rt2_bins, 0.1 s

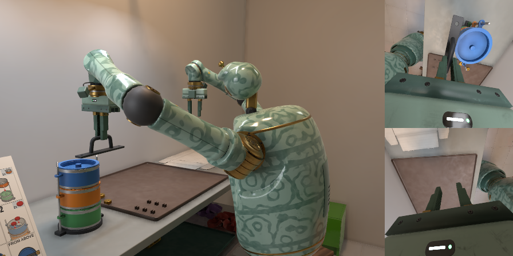R 464 -354 308, -1 0 -100, -100 -1 1, 36. L 522 301 297, 0 1 -100, 99 -16 0, 10. Base. Camera -75 1117 462, 35 -93 -14, -94 -35 1

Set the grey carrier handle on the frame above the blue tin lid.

0 128 128 128 128 128 128 172 133 128 128 128 128 128 254 128 128 128
